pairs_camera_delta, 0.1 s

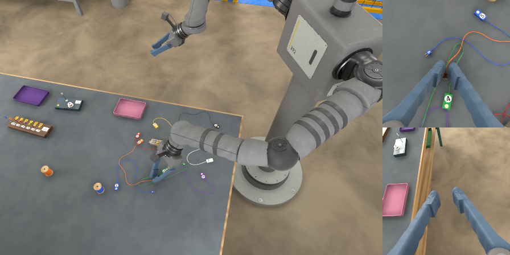R -169 -362 1230, -75 28 60, 12 -83 54, 24. L -143 197 1054, -46 72 52, -56 -69 46, 6. Camera 1016, -2 -55 -84

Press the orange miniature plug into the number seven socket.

R: position x=+0 y=+0 z=+0 | L: position x=+1 y=-8 z=+2 rotation rx=+0.0 ry=-1.1 rz=-1.7 grip=-2
